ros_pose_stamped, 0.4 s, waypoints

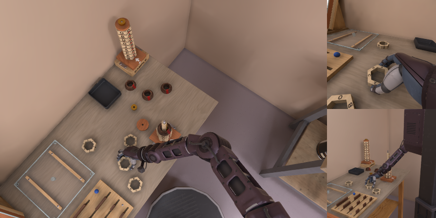R 446 143 18, -28 51 -82, 88 48 0, 56, tips 13 6 105, 20 74 105, 5 75 105, -8 34 56, -18 33 50. Base. Camera 288 24 1083, 29 -12 -95, -38 -92 0
pose: {position: {x: 0.4465, y: 0.1432, z: 0.0182}, orientation: {x: -0.488, y: -0.819, z: -0.154, w: 0.260}}
gripper: {position: 0.0556}
thumb: {thumb_x: 0.0127, thumb_y: 0.0061, thumb_z: 0.1045}
index: {index_x: 0.0201, index_y: 0.0740, index_z: 0.1053}
middle: {middle_x: 0.0053, middle_y: 0.0746, middle_z: 0.1051}
ring: {ring_x: -0.0080, ring_y: 0.0339, ring_z: 0.0556}
little: {little_x: -0.0180, little_y: 0.0328, little_z: 0.0502}
base: {forward: 0.0000, left: 0.0000, turn_left: 0.000}

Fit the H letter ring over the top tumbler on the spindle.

pose: {position: {x: 0.4484, y: 0.1479, z: 0.0432}, orientation: {x: -0.490, y: -0.818, z: -0.155, w: 0.258}}
gripper: {position: 0.0385}
thumb: {thumb_x: 0.0131, thumb_y: 0.0246, thumb_z: 0.1033}
index: {index_x: 0.0190, index_y: 0.0650, index_z: 0.1052}
middle: {middle_x: 0.0053, middle_y: 0.0649, middle_z: 0.1041}
ring: {ring_x: -0.0080, ring_y: 0.0339, ring_z: 0.0522}
little: {little_x: -0.0169, little_y: 0.0328, little_z: 0.0476}
base: {forward: 0.0001, left: 0.0000, turn_left: 0.000}
